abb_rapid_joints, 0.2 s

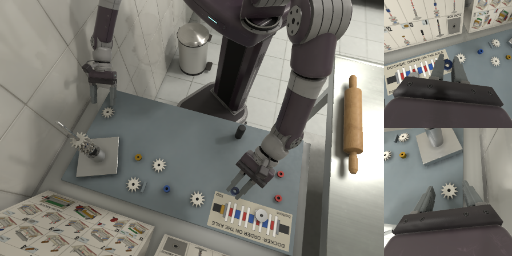R joints -1 58 72 17 98 32 45, 583 -63 77, 51 54 -67, 72 -69 0, 67. L joints 58 31 68 59 109 37 27, 420 525 171, 74 11 -67, 14 -99 -1, 22. Torso joints 819. Base. Camera 593 533 849, -26 -33 -91, -80 61 1
T_ROB_R: MoveAbsJ [-0.7,57.8,72.3,17.5,98.5,32.4,45.4], vmax, fine, tool0;
T_ROB_R: g_MoveTo 66.7;
T_ROB_L: MoveAbsJ [58.1,30.8,68.0,59.3,109.3,37.2,27.3], vmax, fine, tool0;
T_ROB_L: g_MoveTo 21.9;
Set_torso [818.6];
Set_base [0.0,0.0,0.0];

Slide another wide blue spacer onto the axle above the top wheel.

T_ROB_R: MoveAbsJ [-0.7,57.7,72.4,17.5,98.5,32.4,45.4], vmax, fine, tool0;
T_ROB_L: MoveAbsJ [52.3,25.9,68.4,63.2,108.9,36.8,28.8], vmax, fine, tool0;
T_ROB_L: g_MoveTo 19.0;
Set_base [0.1,0.0,0.0];
